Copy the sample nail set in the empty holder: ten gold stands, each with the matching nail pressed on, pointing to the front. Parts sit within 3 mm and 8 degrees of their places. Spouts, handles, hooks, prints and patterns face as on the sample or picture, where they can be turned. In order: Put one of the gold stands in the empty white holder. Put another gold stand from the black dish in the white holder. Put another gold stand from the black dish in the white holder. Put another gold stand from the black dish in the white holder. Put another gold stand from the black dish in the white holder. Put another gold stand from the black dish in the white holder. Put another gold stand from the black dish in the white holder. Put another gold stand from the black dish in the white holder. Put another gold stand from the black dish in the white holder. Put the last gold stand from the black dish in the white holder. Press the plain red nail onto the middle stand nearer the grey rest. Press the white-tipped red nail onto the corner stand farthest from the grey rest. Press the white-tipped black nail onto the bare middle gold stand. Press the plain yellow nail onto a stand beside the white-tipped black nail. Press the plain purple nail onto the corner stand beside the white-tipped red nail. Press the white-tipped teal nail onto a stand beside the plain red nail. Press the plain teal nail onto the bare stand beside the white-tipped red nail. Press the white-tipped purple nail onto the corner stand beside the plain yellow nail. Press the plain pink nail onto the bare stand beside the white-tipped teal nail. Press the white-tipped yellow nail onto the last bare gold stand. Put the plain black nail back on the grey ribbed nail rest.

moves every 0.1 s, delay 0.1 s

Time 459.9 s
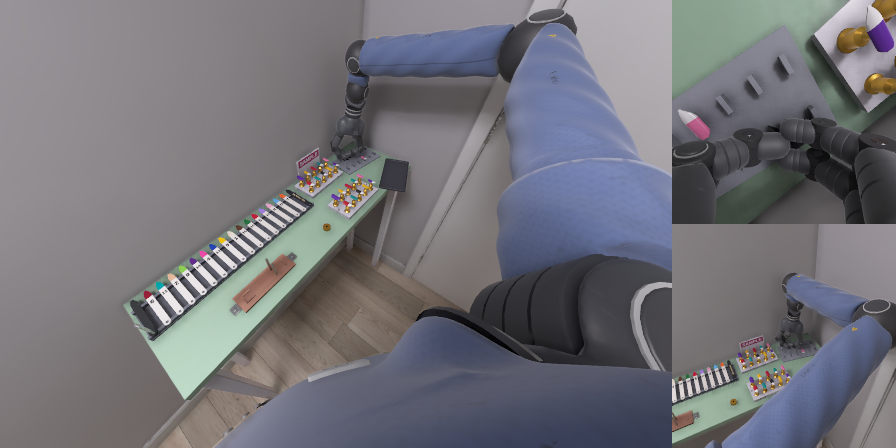C550 R515634462487599499402487488000t500494657i515505658m485505659e605524390

R501498497t500502500i500498500m500498500
Rt500499501i500501501m500501501
Rt500499501
hold
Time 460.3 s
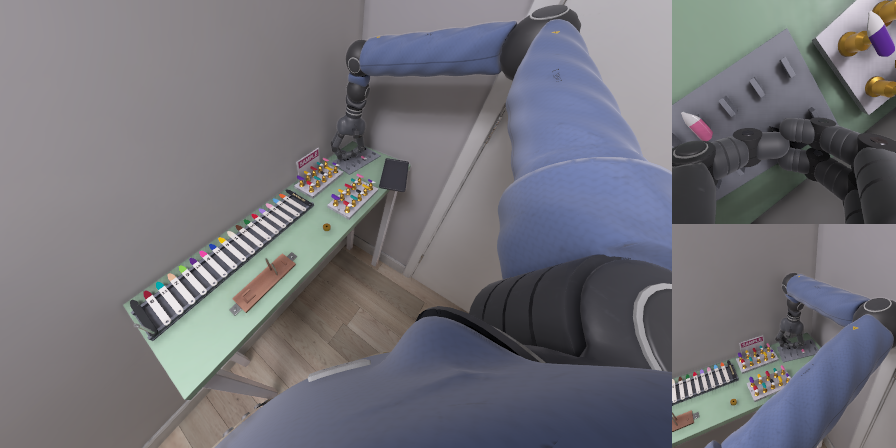C550 R516634461487599499402487488000t500493658i515506660m485506660e606524390

Rt500502499i500498499m500498499
Rt500506497i500495497m500495497
R499499498t500508495i500493496m500493496
R498499497t500506496i500495497m500495497
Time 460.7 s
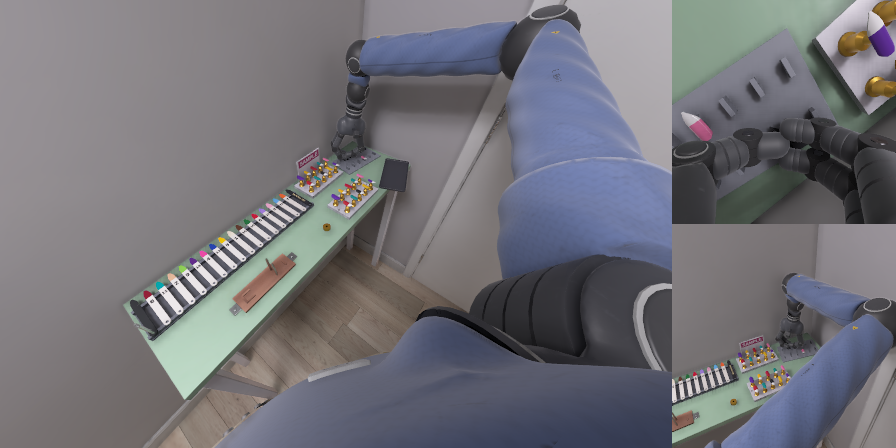C550 R516634461487599499402487488000t500494657i515505659m485505659e606524390

R498498497t500504498i500496498m500496498
R498498497
R498498497
R498498497t500502499i500498499m500498499
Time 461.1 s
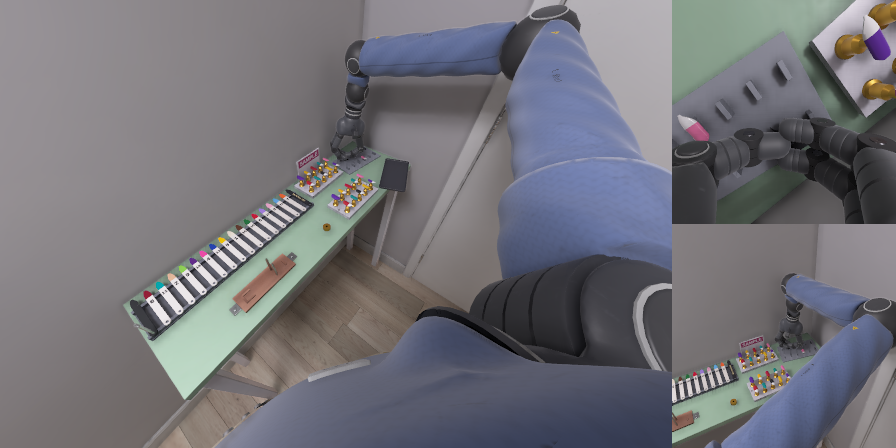C550 R515634460487599499402487488000t500494657i515505659m485505659e606524390

R498499498t500501500i500499500m500499500
R498499498t500498501i500501501m500502501
R498499498
R498499498i500501500m500501500
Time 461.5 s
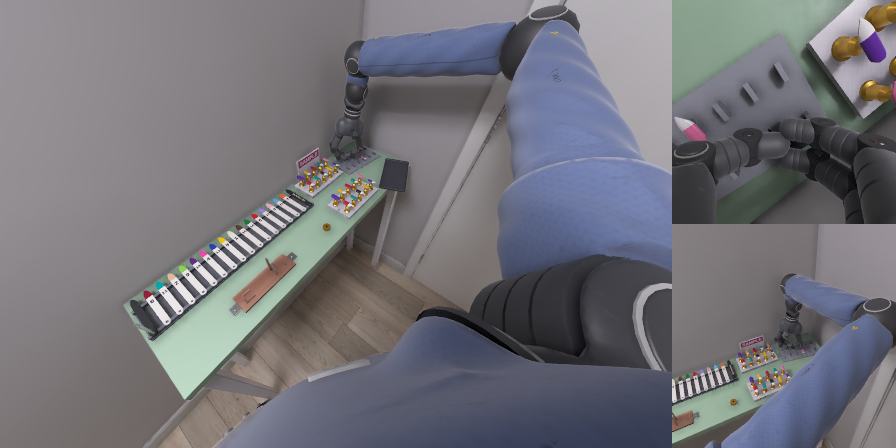C550 R514634460487599499402487488000t500493658i515506660m485506660e605524390

Rt500503498i500498498m500497498
R499500498t500508496i500494496m500493496
Rt500510494i500492495m500492495
Rt500507496i500493496m500494496
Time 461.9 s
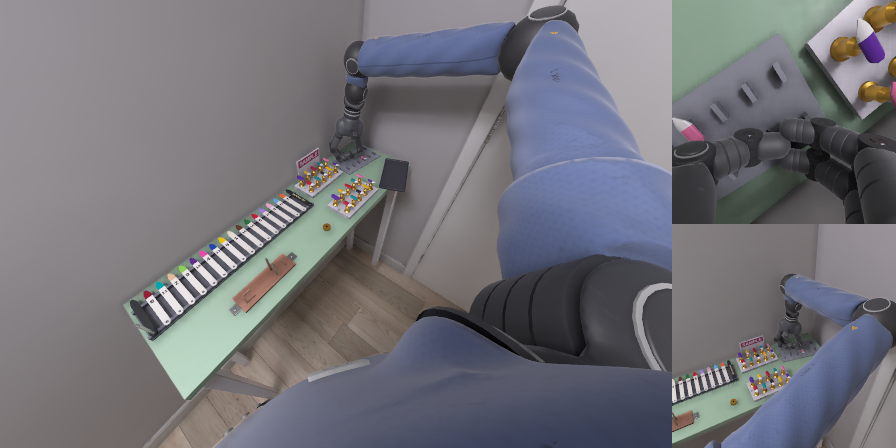C550 R514634460487599499402487488000t500495656i515505659m485505659e605524390

Rt500504498i500496498m500496498
hold
hold
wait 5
R500499500
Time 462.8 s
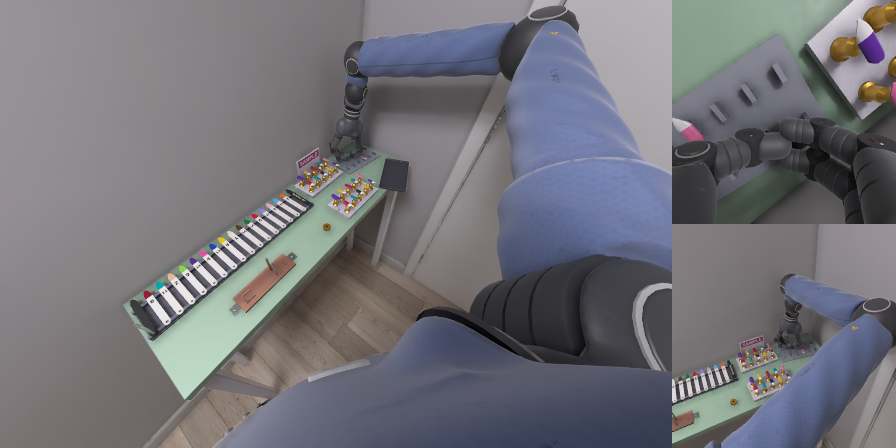C550 R514634460487599499402487488000t500495656i515505659m485505659e605524390

R500499501
R499499502
R499499502
R500498501
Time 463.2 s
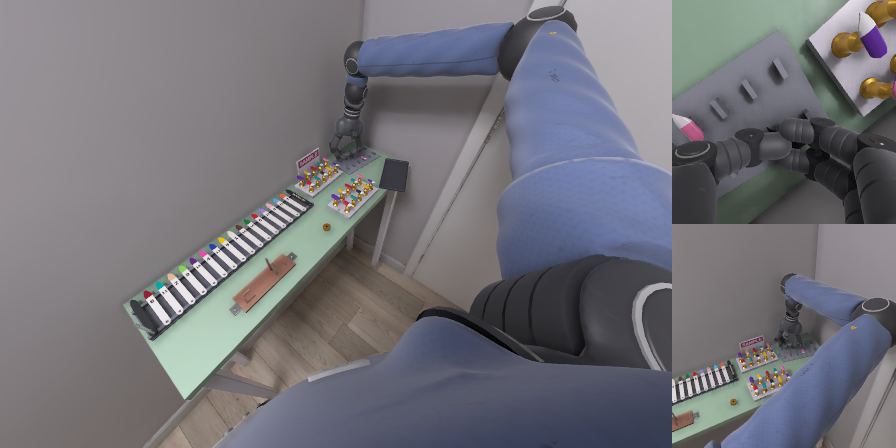C550 R514635461487599499402487488000t500495656i515505659m485505659e604524391

R500498501t500503498
R500498501i500497498m500497498
R500498500t500503498
R501498500t500502499i500498499m500498499
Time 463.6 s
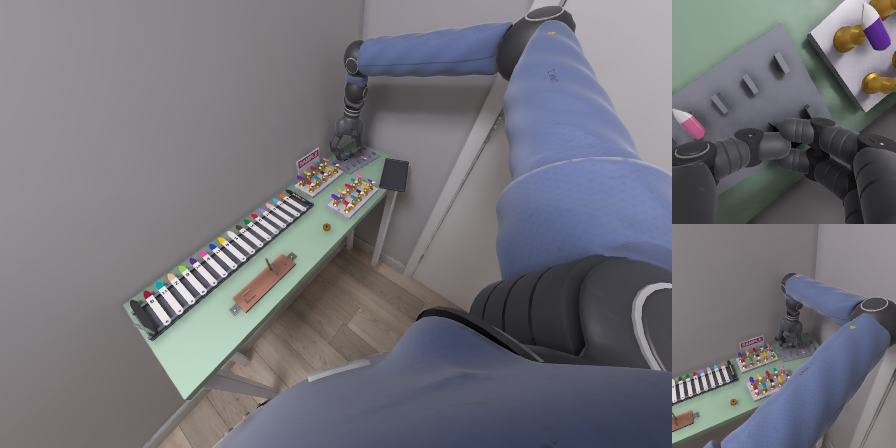C550 R514635462487599499402487488000t500494657i515505659m485505659e604524391

Rt500503499i500497499m500497499
Rt500501499i500498499m500498499
Rt500501500i500499500m500499500
Rm500499499
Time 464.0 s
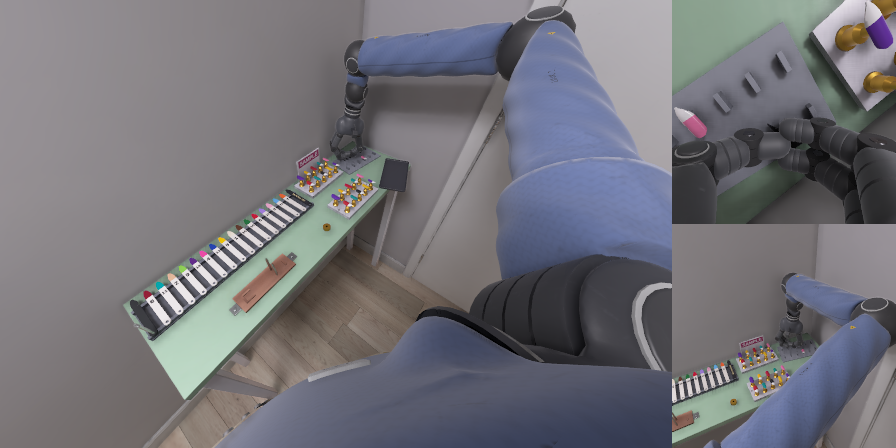C550 R515635462487599499402487488000t500494657i515505659m485505660e604524391

Rt500502499i500498499m500498499
hold
hold
Rt500503498i500497498m500497498
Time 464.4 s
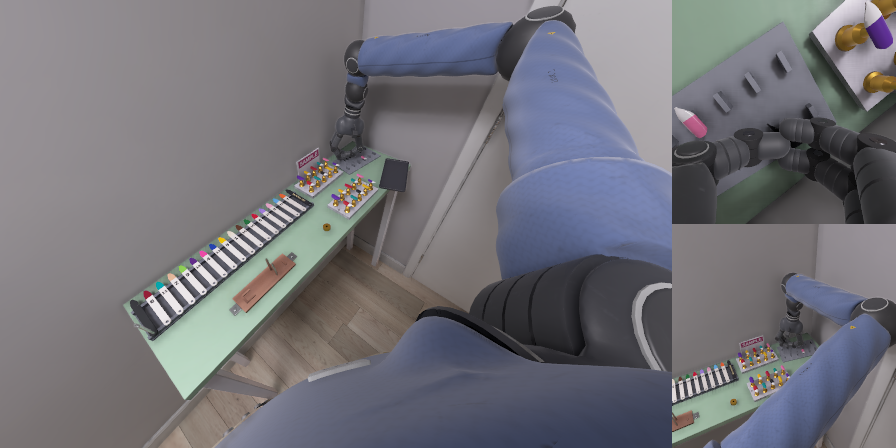C550 R515634462487599499402487488000t500494657i515505659m485505660e604524391

Rt500502499i500498499m500498499
R500496499t500497500i500503499m500503499
R500494498t500492501i500508500m500508500
R500493497t500490502i500509501m500509501
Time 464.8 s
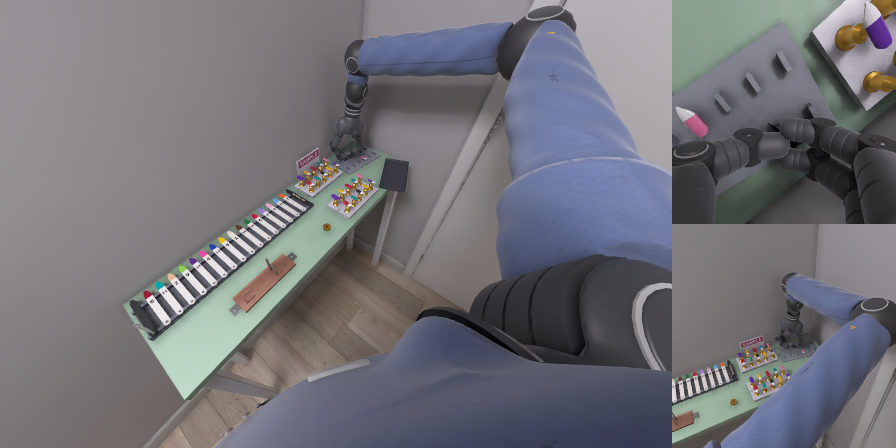C550 R515634462487599499402487488000t500491657i515508659m485508659e605524390

R500494494501496500500
R502495490502490502500
R504497487503486503500t500499500
R505499486503484504500
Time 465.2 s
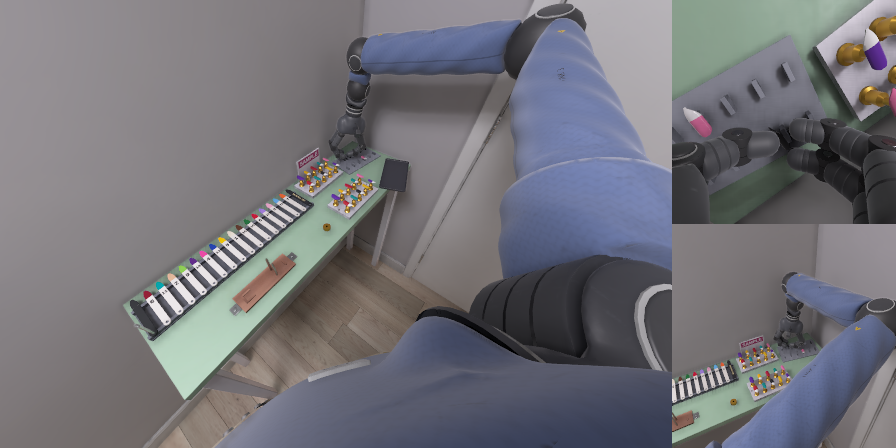C550 R516632459485599500404485475008t500484659i515514660m485514660e610524388

R504500489502484504500e512501495
R503502492501485504500
R502501494500488503500
hold
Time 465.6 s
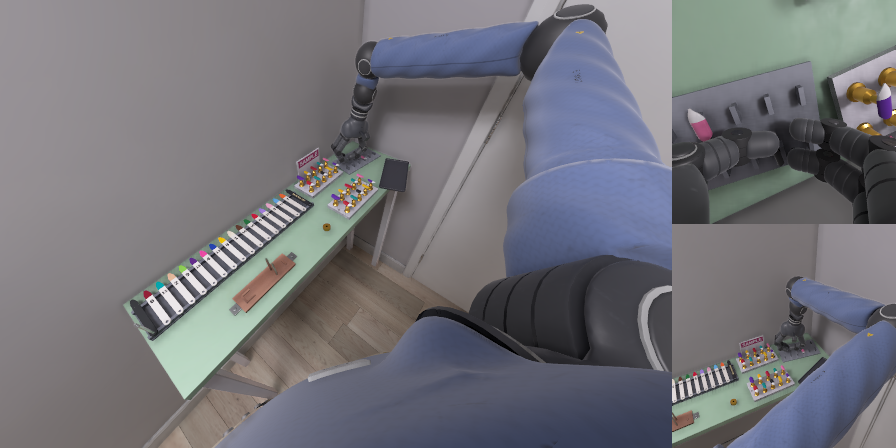C550 R517633455480598498413481454008t500484659i515514660m485514660e615524386

R499498498
hold
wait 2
R500501499500499500500
R501504500500498500500
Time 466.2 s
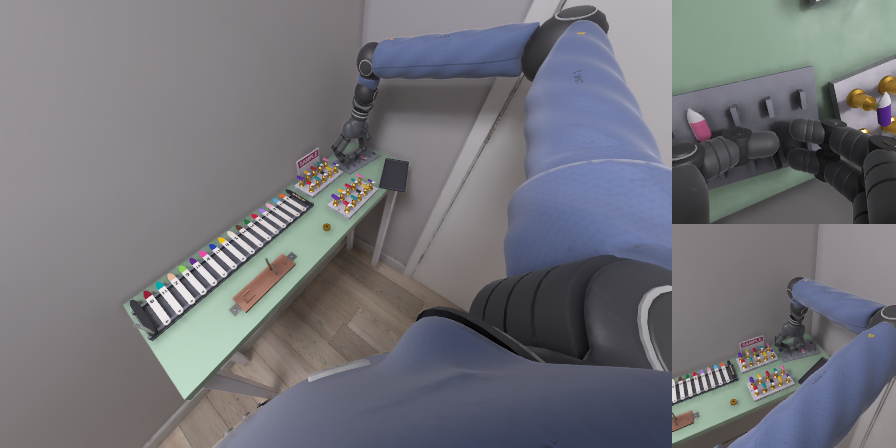C550 R517633455479598497414481453008t500484659i515514660m485514660e615524386

R500504500
R499502499
R498501500501501500500
R498499501501502500500
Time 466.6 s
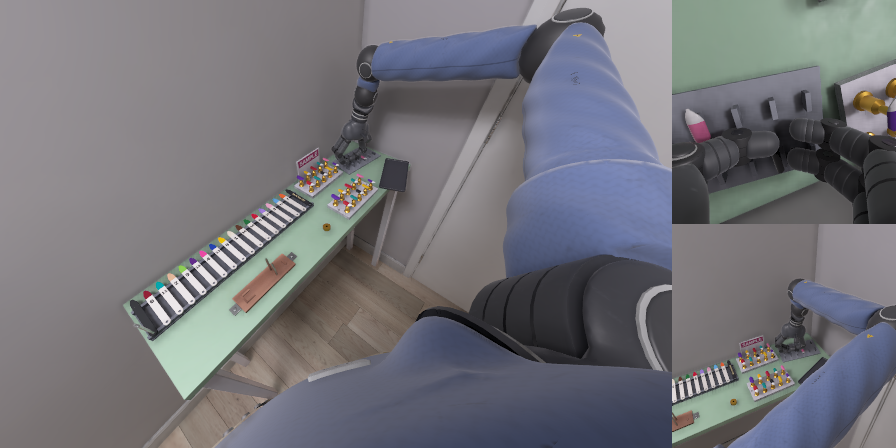C550 R517635456480598497414481452008t500484659i515514660m485514660e614525387

R498498501501502501500
R498498501501502502500
R498499501500503501500
R498498501500503501500
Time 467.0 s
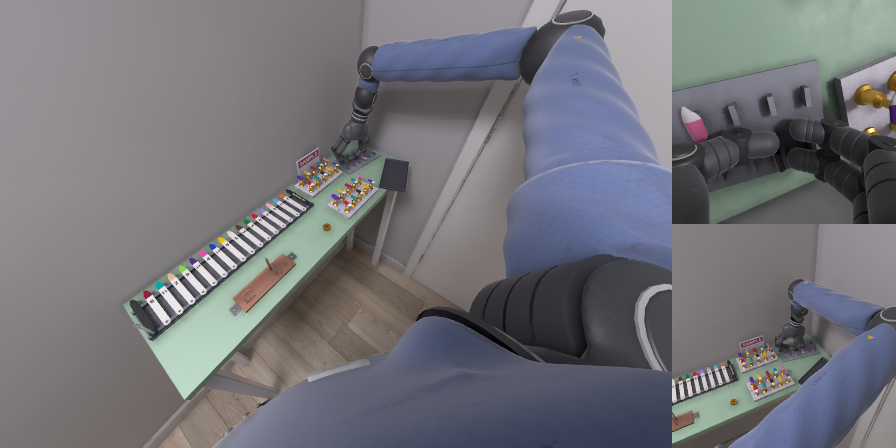C550 R517636457478597499413480455008t500484659i515514660m485514660e615526386

R497498501500503501500
R498498501501504501500
R498498502502506501500
R498497501503507501500
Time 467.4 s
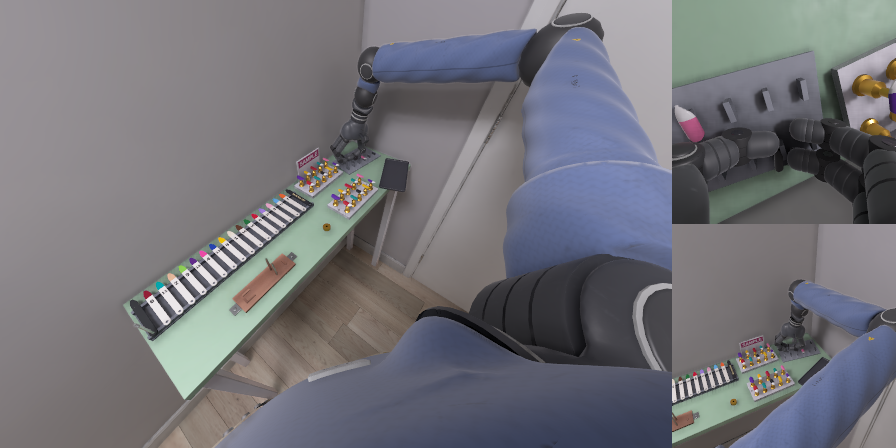C550 R516636458476597501410479461008t500484659i515514660m485514660e616527386

hold
R499498499
hold
hold
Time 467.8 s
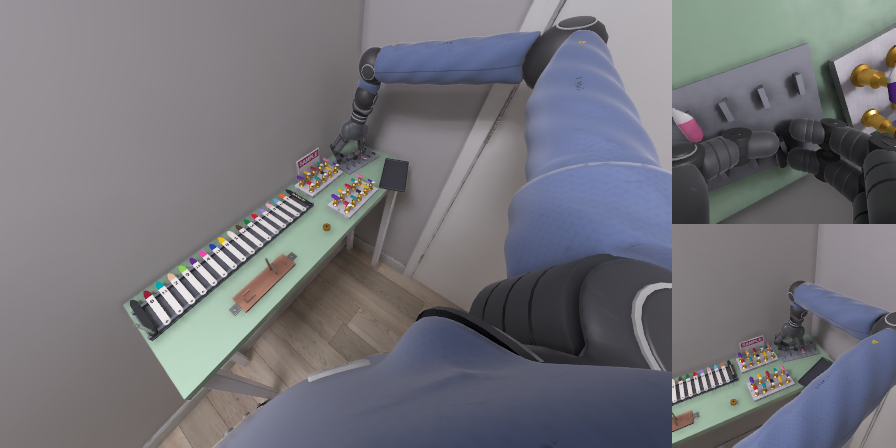C550 R515635458476597504409479464008t500484659i515514660m485514660e617527386

hold
R500498499
hold
hold
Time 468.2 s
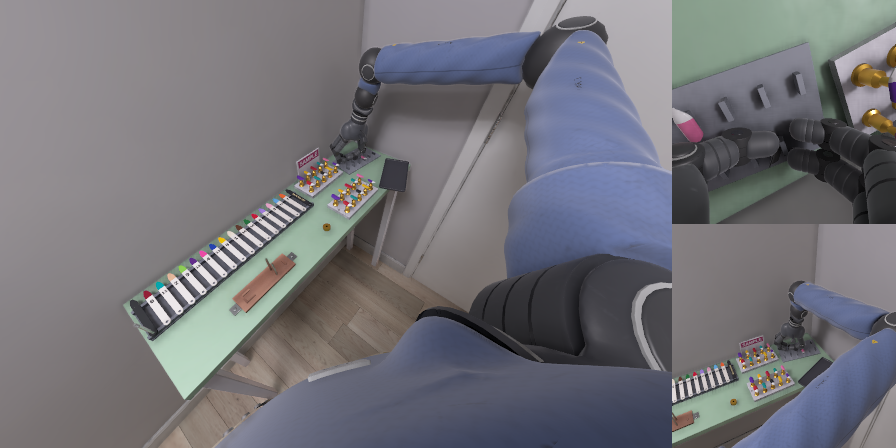C550 R515635458476597504409479464008t500484659i515514660m485514660e617527386

hold
hold
hold
hold
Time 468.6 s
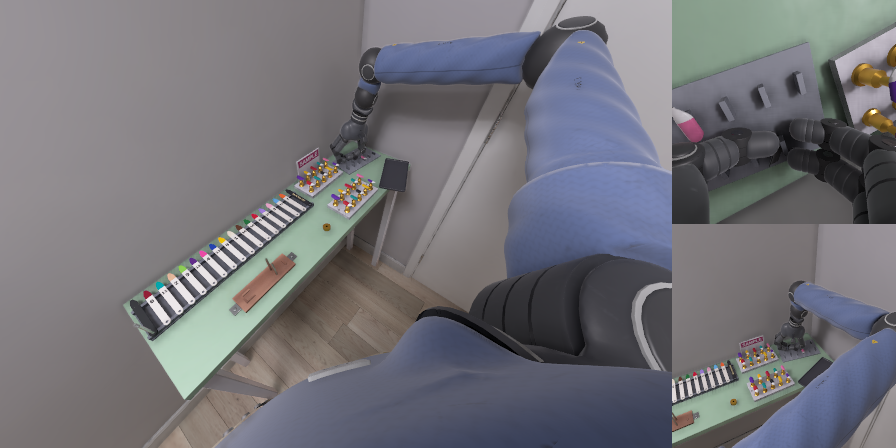C550 R515635458476597504409479464008t500484659i515514660m485514660e617527386

hold
hold
hold
hold
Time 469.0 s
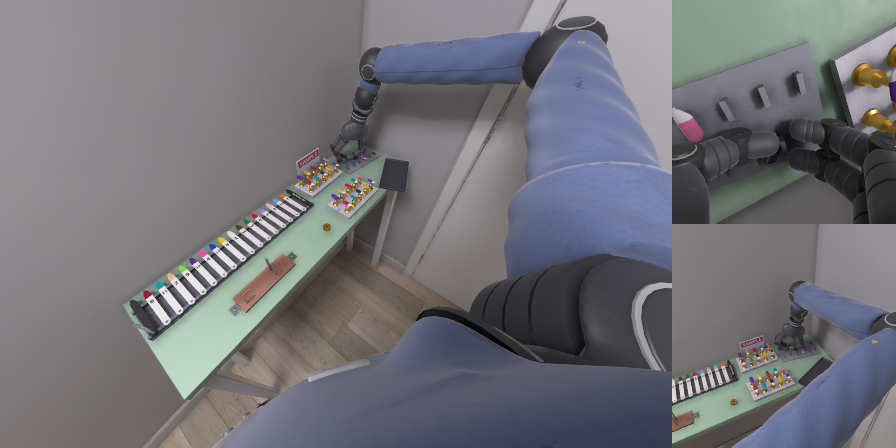C550 R515635458476597504409479464008t500484659i515514660m485514660e617527386

hold
hold
hold
hold
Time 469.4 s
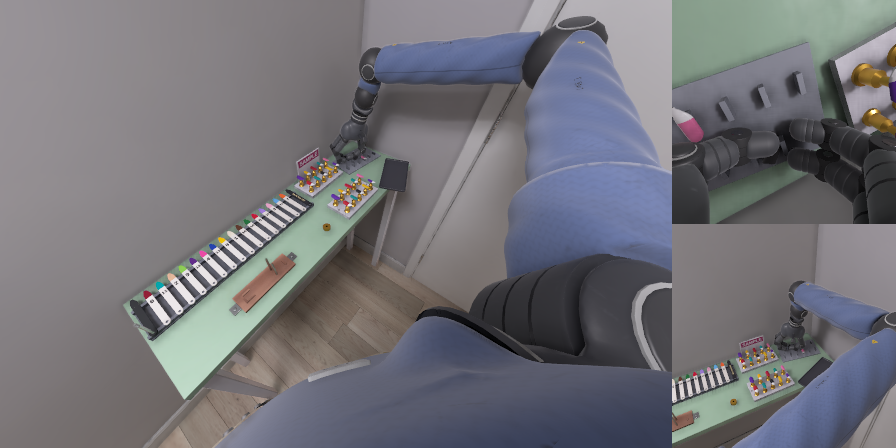C550 R515635458476597504409479464008t500484659i515514660m485514660e617527386

hold
hold
hold
hold
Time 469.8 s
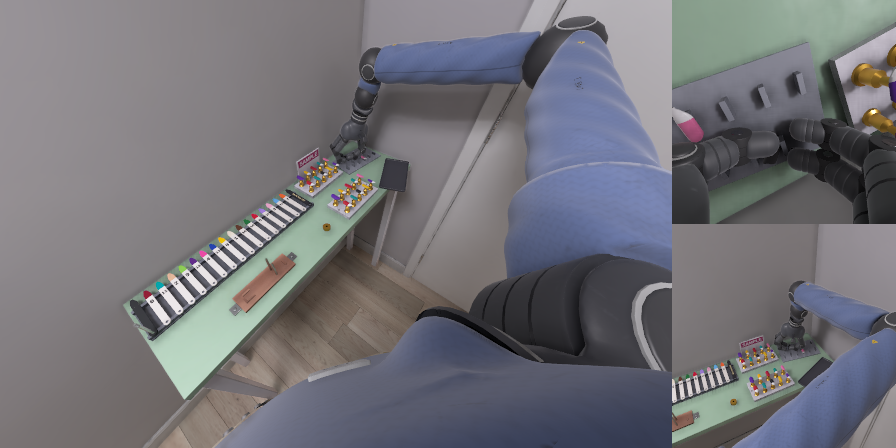C550 R515635458476597504409479464008t500484659i515514660m485514660e617527386

hold
hold
hold
hold
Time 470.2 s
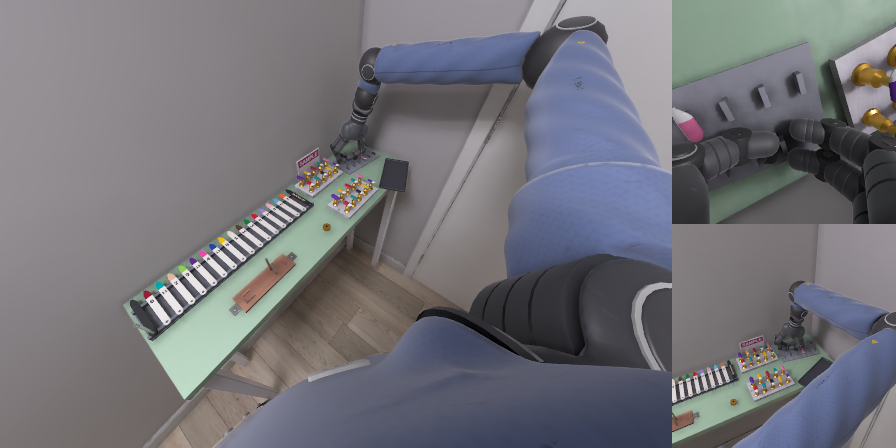C550 R515635458476597504409479464008t500484659i515514660m485514660e617527386

hold
hold
hold
hold
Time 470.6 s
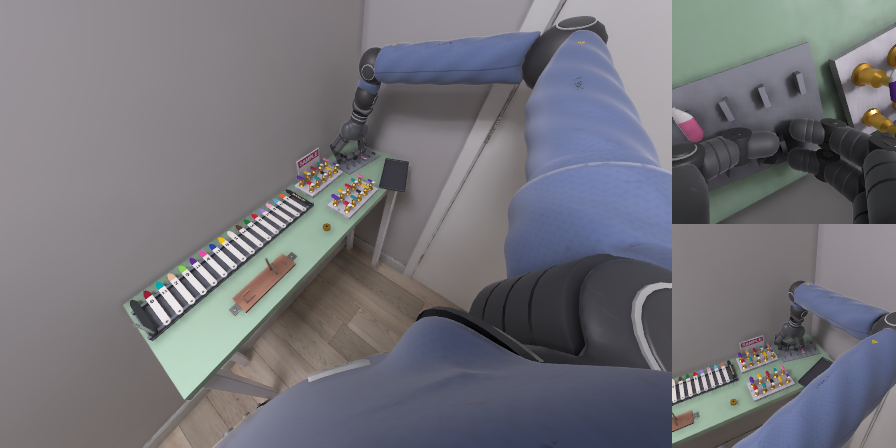C550 R515635458476597504409479464008t500484659i515514660m485514660e617527386

hold
hold
hold
hold
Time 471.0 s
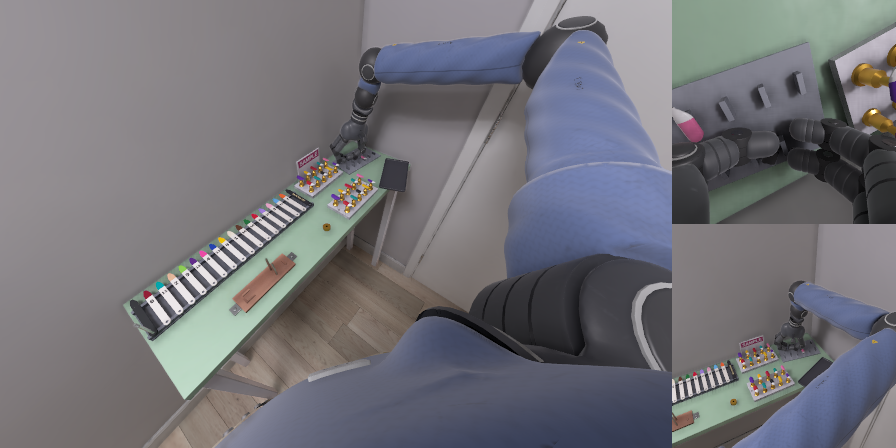C550 R515635458476597504409479464008t500484659i515514660m485514660e617527386

hold
hold
hold
hold
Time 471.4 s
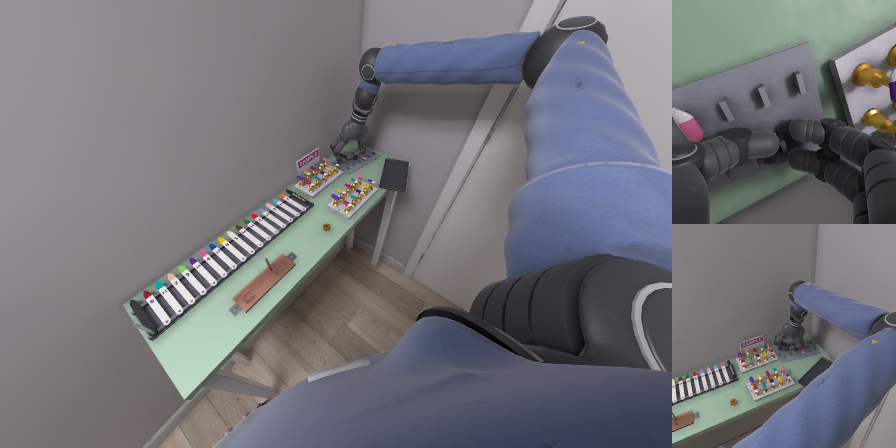C550 R515635458476597504409479464008t500484659i515514660m485514660e617527386

hold
hold
hold
hold
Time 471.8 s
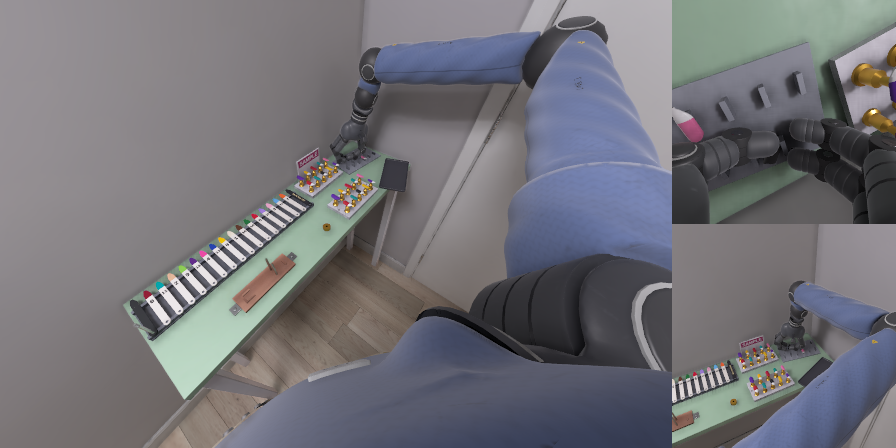C550 R515635458476597504409479464008t500484659i515514660m485514660e617527386

hold
hold
hold
hold
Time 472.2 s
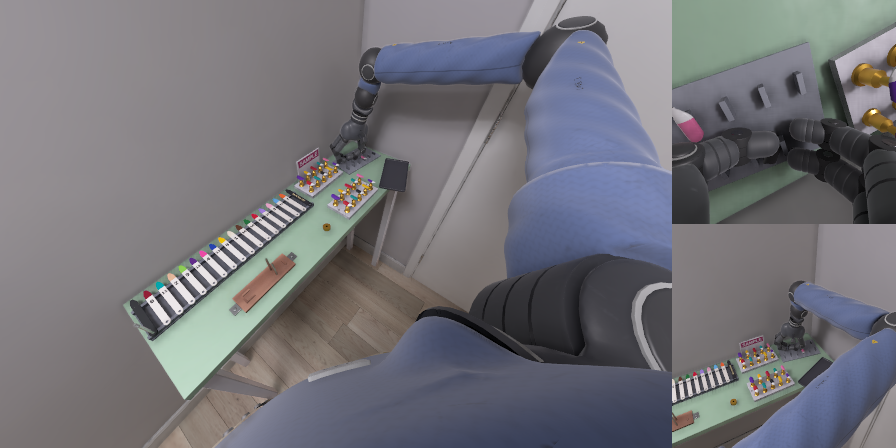C550 R515635458476597504409479464008t500484659i515514660m485514660e617527386

hold
hold
R502493496t500492500i500508500m500508500
R504487493t500484502i500517500m500517500
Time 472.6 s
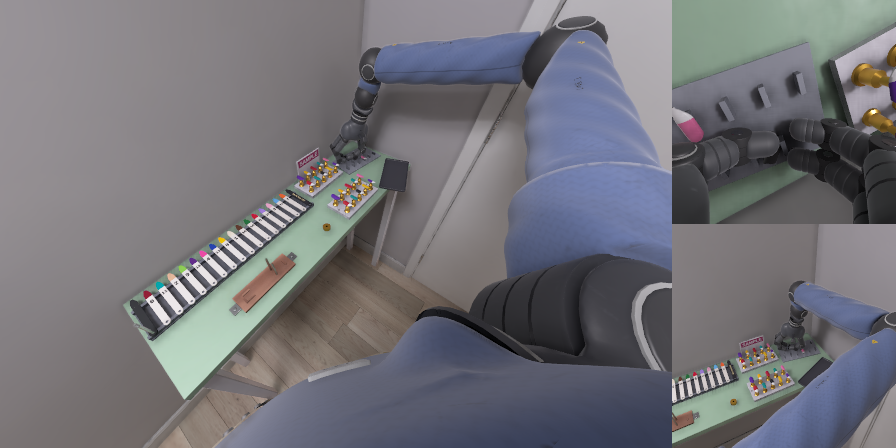C550 R515635458476597504409479464008t500484659i515514660m485514660e618527385

R504484494501499500500t500479504i500524507m500524507
R503485497501496499500t500480512i500525517m500525517
R503488498500490499500t500478516i500518515m500518515e495491501
R504490499501486498500
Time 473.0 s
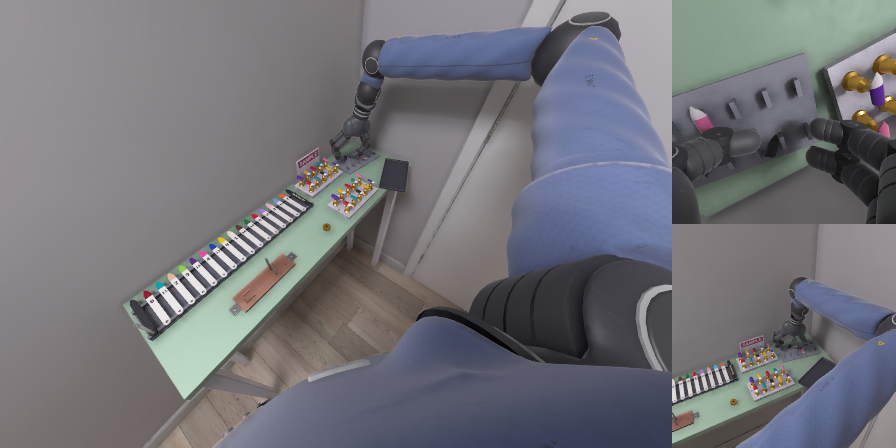C550 R517629457476597503412480457064t500457670i515544675m485544675e619524384

R504491499502483498500i500506503m500506503
R505494497502481498500t500496502
R505495497502480497500t500499499
R505496498502480497500i500502501
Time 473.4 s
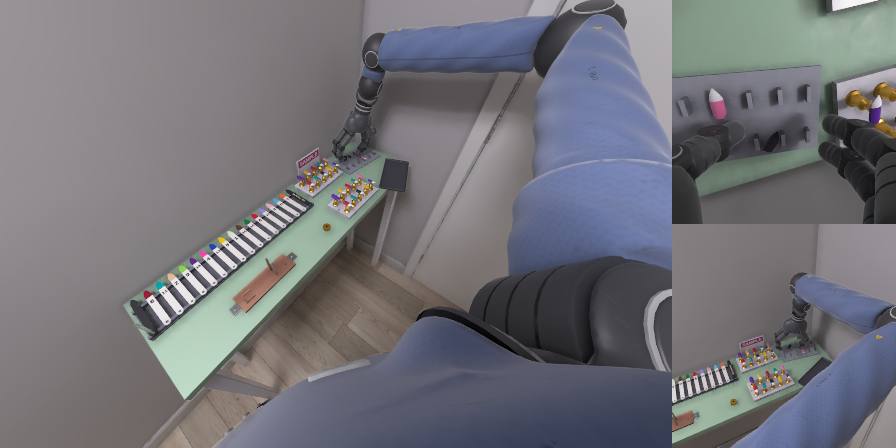C550 R520627456479598500427484433080t500447677i515550677m485550678e617520384

R503497498502480497500t500501500
R503498498502480497500e488492504
R502497498502479497500
R502497498502479497500
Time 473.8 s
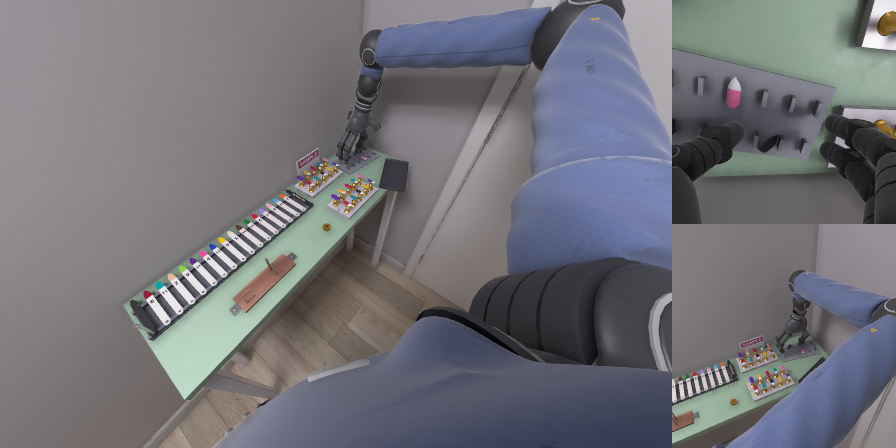C550 R522627456483599497447488416080t500448677i515551678m485550678e614516385

R502497498502479497500
R501497499502480498500
R499497499502480498500e485491504
R499497499502479497500
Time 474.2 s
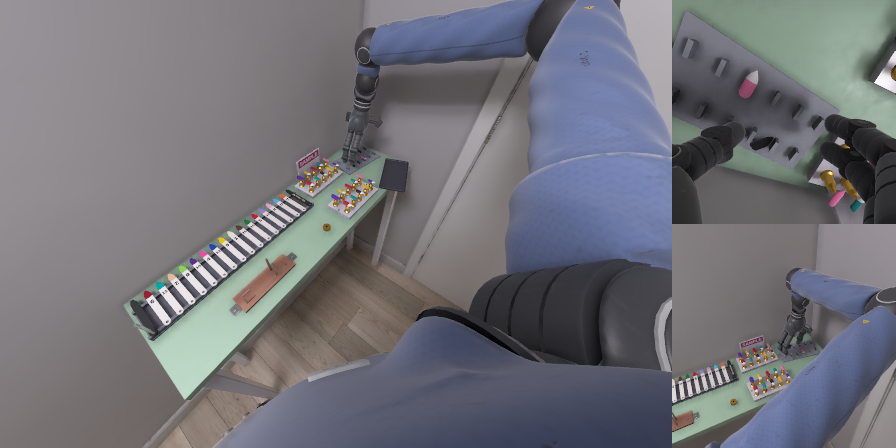C550 R522626456488599495480493402080t500448677i515551678m485550678e609513386

R498496499502479497500
R498497499502480497500
R498498500502480498500
R498498500502479498500
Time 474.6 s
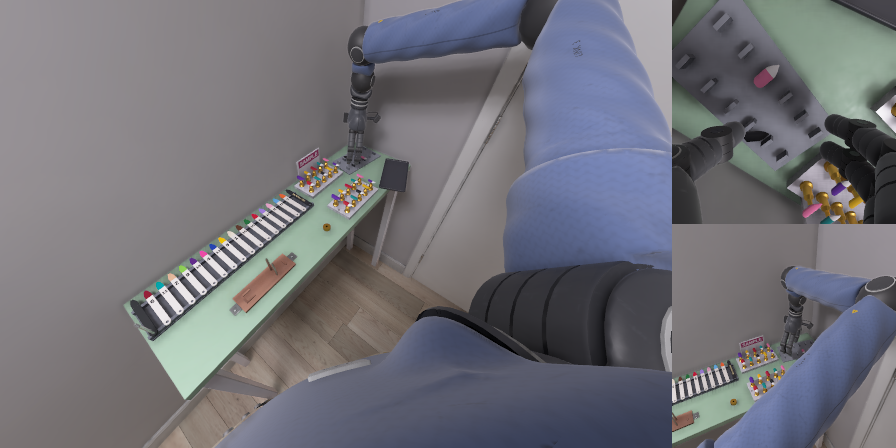C550 R522626456493600495508495400080t500448677i515551678m485550678e604509387

R497498500502479497500
R496498500502480497500e484492503
R495499500502481498500e485493503
R496500501502484498500e487496503
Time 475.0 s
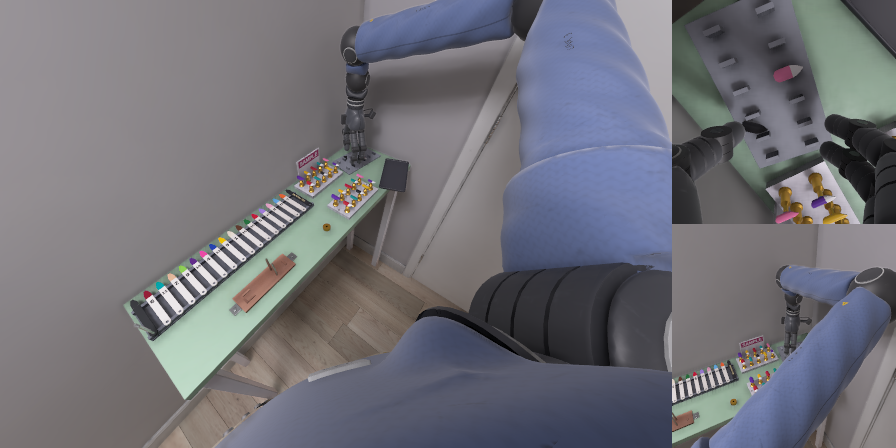C550 R521626457499600496542497409080t500448677i515551678m485550678e598505388

R497502501502488498500
R497503500502491499500
R498505500501495499500
R498506500500498500500
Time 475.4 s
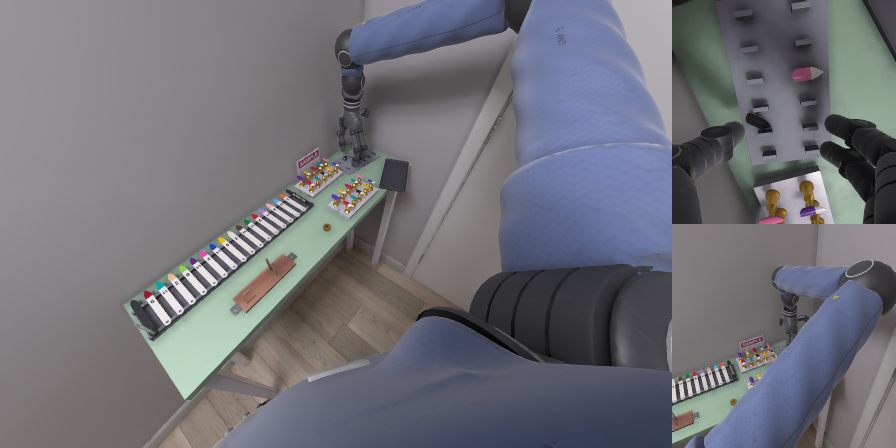C550 R520628458501600498555498416080t500448677i515551678m485550678e595504389

R498503500
hold
hold
hold
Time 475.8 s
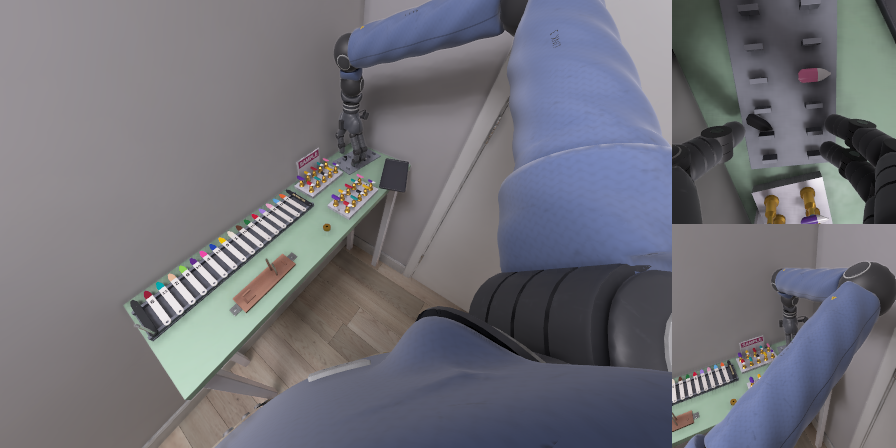C550 R519629458501600498555498417080t500448677i515551678m485550678e595505389

hold
hold
hold
R501502499
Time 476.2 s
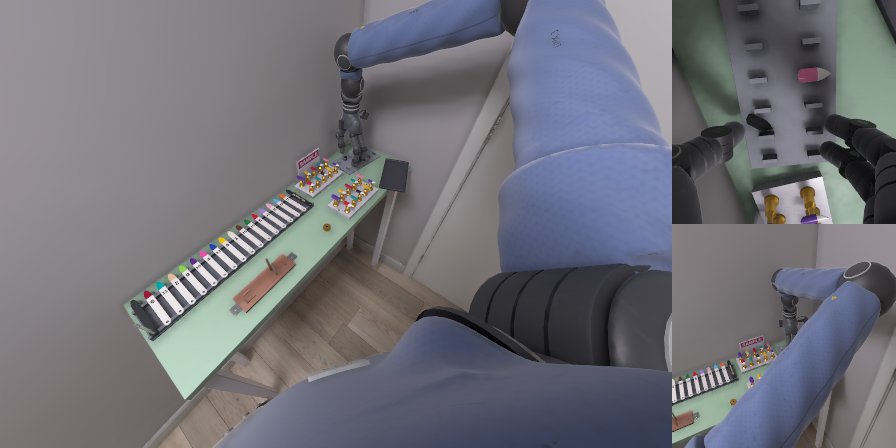C550 R519629458501600498555498417080t500448677i515551678m485550678e595505389

R501506500e499513504
R501506500e500516505
R501503499500500499500e500514504
R502499498500499499500
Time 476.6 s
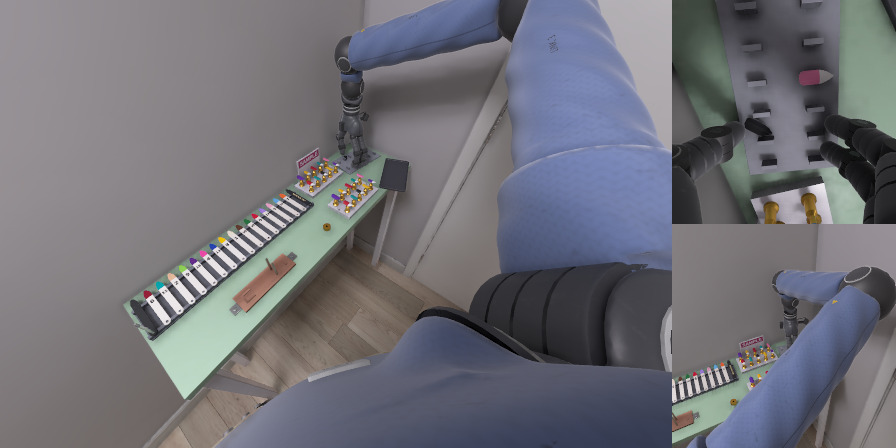C550 R520632459501600498555498417080t500448677i515551678m485550678e596509390

R502498496499498499500
R503497495498498498500
R504497495497498498500
R505497495497497498500
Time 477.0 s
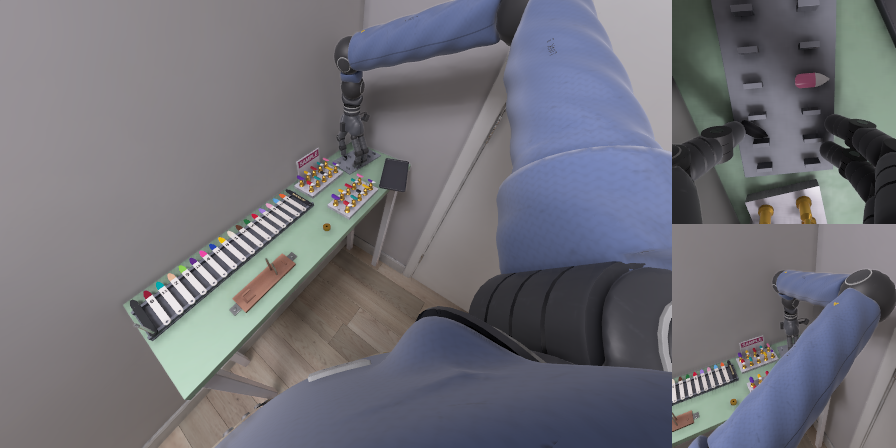C550 R521631457503600496557495418080t500448677i515551678m485550678e595509390

R505498495498496498500
R505498495498495499500
R505497494498495499500
R505497494499496499500
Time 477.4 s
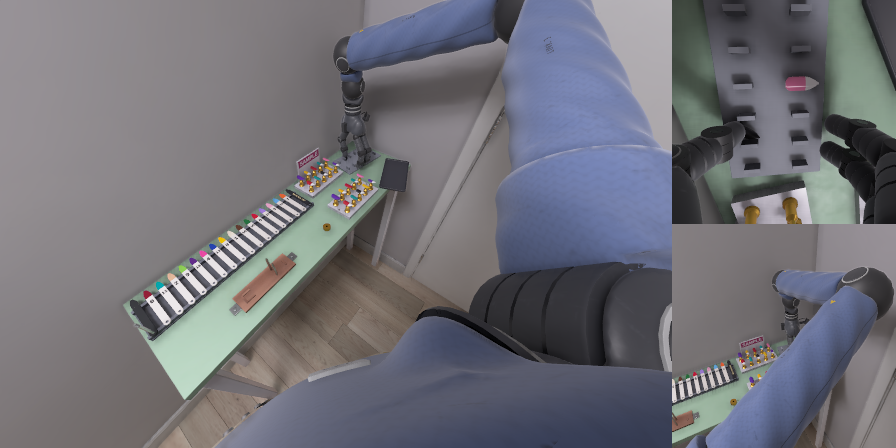C550 R524631455506600492563490423080t500448677i515551678m485550678e594508390

R504498494500497499500
R505498495500497499500
R505498495500497500500
R503498497500498500500
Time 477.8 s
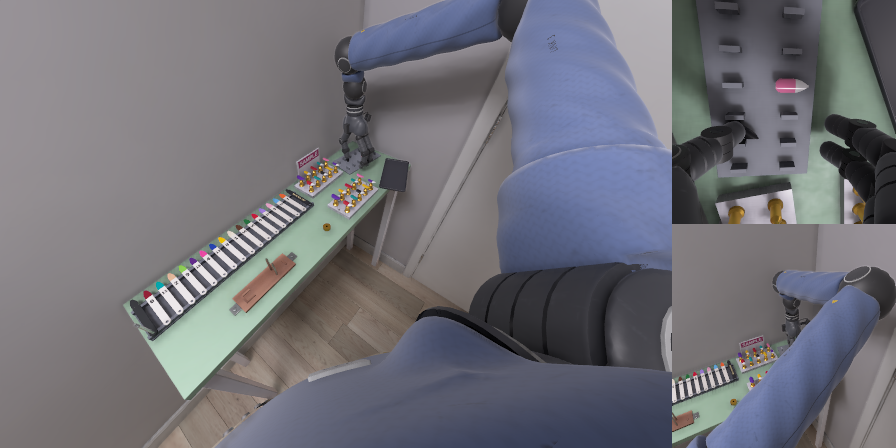C550 R526631454507599492566490426080t500448677i515551678m485550678e596507389

hold
hold
R499499498
hold
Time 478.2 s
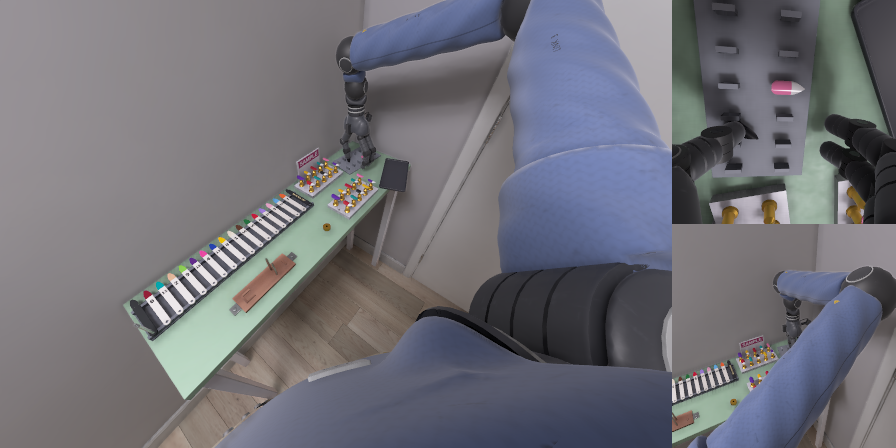C550 R527631453507599492567489427080t500448677i515551678m485550678e596507389

hold
R500496499
R500494499500499500500
R503493495
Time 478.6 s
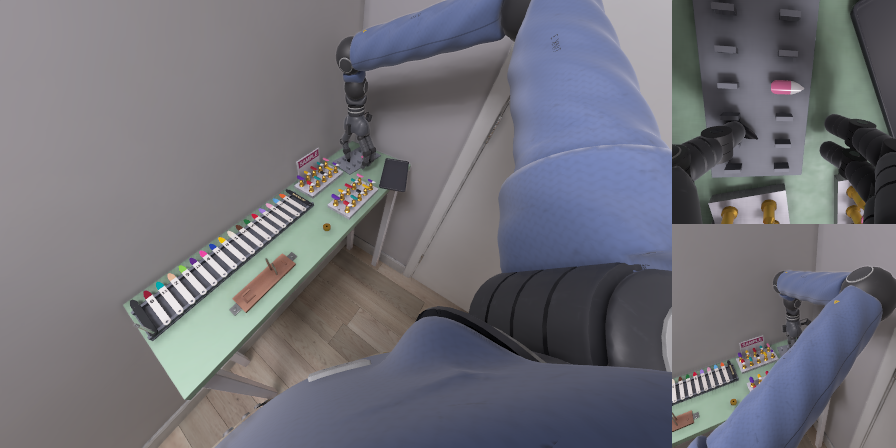C550 R527630453507599492567490427080t500448677i515551678m485550678e596506389

R505495490
R504496487501499500500
R501498487500498500500
R498499487500497500500
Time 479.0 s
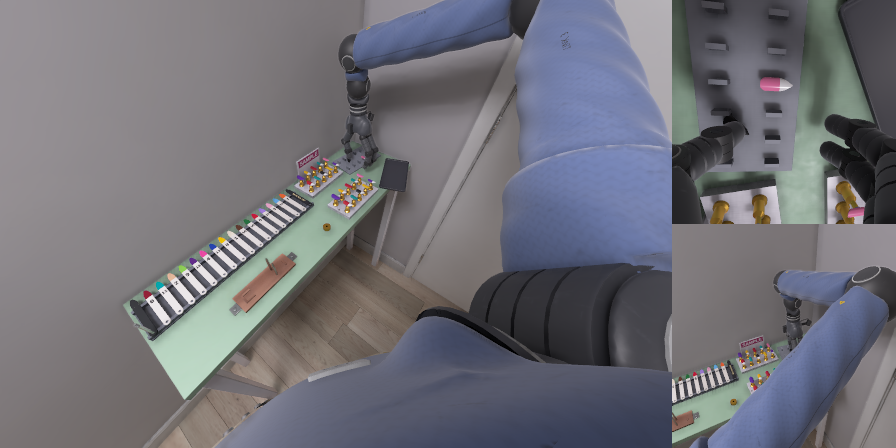C550 R529629450507600493568490428080t500448677i515551678m485550678e601506387

R496500489500496500500
R496501492500496500500
R497503495
R499502497500499500500
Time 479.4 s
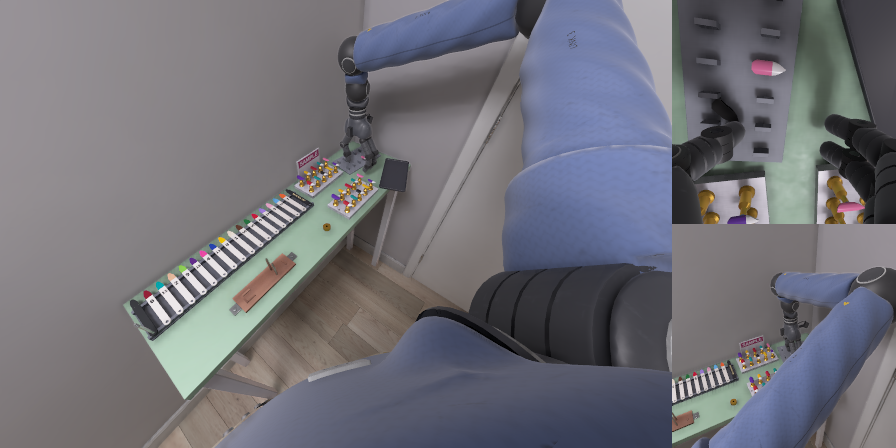C550 R528630446507600493572490431080t500448677i515551678m485550678e601506387

R501500499
R502499501
R503499502
R503498502
